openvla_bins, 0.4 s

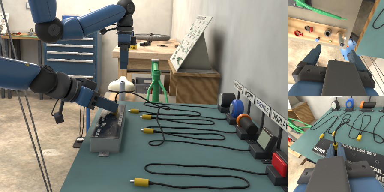R -96 30 996, 76 33 55, 50 23 -83, 13. L -82 -132 1381, -4 97 25, 0 25 -97, 94. Base. Camera 1201, 4 -97 -25

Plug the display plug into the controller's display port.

128 125 128 130 129 126 0 128 128 128 128 128 128 255 128 128 128
